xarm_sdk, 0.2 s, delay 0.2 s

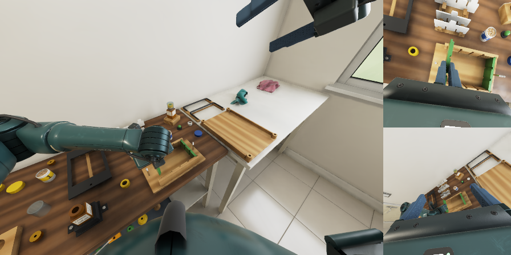R 402 -178 479, 69 50 -52, 32 -86 -40, 110. L 406 104 109, 43 26 -86, 51 -86 0, 8. Base. Camera 113 -10 502, 75 -8 -66, -11 -99 0
right.set_servo_cartesian([402.3, -177.8, 479.0, -142.7, -49.3, -9.5])
right.set_gripper_position(850)
left.set_servo_cartesian([406.0, 103.7, 108.6, -179.7, -30.2, 30.3])
left.set_gripper_position(60)
base.move(0.0, 0.0, 0.0)

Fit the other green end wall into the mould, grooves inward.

right.set_servo_cartesian([402.3, -177.4, 478.8, -142.7, -49.3, -9.5])
left.set_servo_cartesian([405.9, 103.4, 97.8, -180.2, -29.9, 31.0])
left.set_gripper_position(0)
